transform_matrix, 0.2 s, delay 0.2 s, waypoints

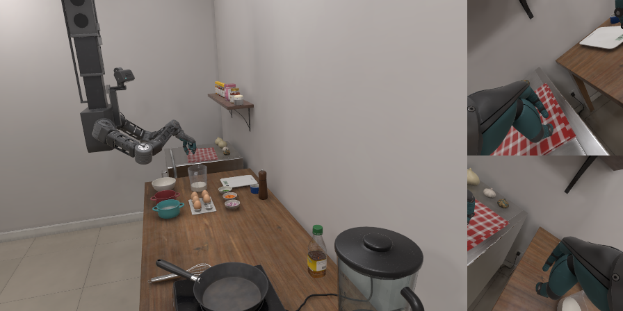R 562 -153 184, -1 -1 -100, 100 -6 -1, 14, tips 15 26 124, 15 67 125, 6 44 74, -10 40 66. L 577 65 134, -1 0 -100, -100 6 1, 5, tips 15 -32 123, 16 -61 124, 6 -43 73, -10 -40 65. Base. Camera 393 -2345 827, 20 93 -30, 97 -23 -5
right matrix: 0.065 0.998 -0.010 0.562 0.998 -0.065 -0.007 -0.153 -0.008 -0.010 -1.000 0.184; gripper: 0.014; thumb: 0.015 0.026 0.124; index: 0.015 0.067 0.125; middle: 0.006 0.044 0.074; ring: -0.010 0.040 0.066
left matrix: -0.060 -0.998 -0.006 0.577 -0.998 0.060 0.003 0.065 -0.003 0.006 -1.000 0.134; gripper: 0.005; thumb: 0.015 -0.032 0.123; index: 0.016 -0.061 0.124; middle: 0.006 -0.043 0.073; ring: -0.010 -0.040 0.065
base: 0.000 0.000 0.000

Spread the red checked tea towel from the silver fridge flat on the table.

right matrix: 0.060 0.998 -0.012 0.561 0.998 -0.060 -0.003 -0.154 -0.003 -0.012 -1.000 0.184; gripper: 0.017; thumb: 0.014 0.024 0.124; index: 0.015 0.069 0.125
left matrix: -0.073 -0.997 0.000 0.583 -0.997 0.073 0.000 0.062 0.000 0.000 -1.000 0.105; gripper: 0.017; thumb: 0.015 -0.024 0.125; index: 0.015 -0.069 0.126; middle: 0.007 -0.043 0.074; ring: -0.010 -0.040 0.066
